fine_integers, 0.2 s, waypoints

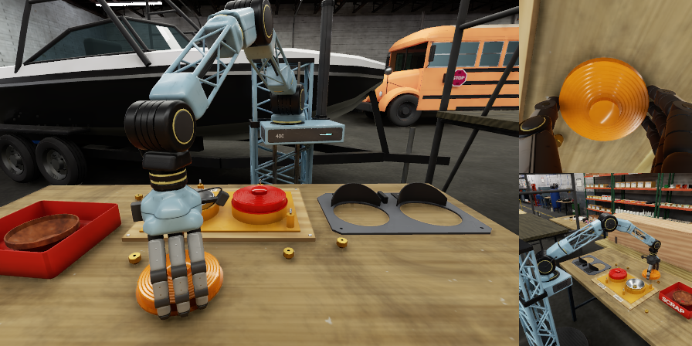R 835 -372 9, 2 0 -100, 98 22 2, 149, tips 0 -89 176, 30 77 179, 0 83 178, -30 78 178. Base. Camera 1264 -262 341, -95 10 -31, 11 99 -1
83533,-37209,870,19556,24421,193,14889,0,-8906,17583,3034,7676,17857,0,8313,17818,-3034,7757,17842,0,0,0

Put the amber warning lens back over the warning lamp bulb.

83543,-37206,839,19550,24428,261,13137,0,-6076,18117,3034,5967,18051,0,6515,18145,-3034,6164,18037,10,0,2
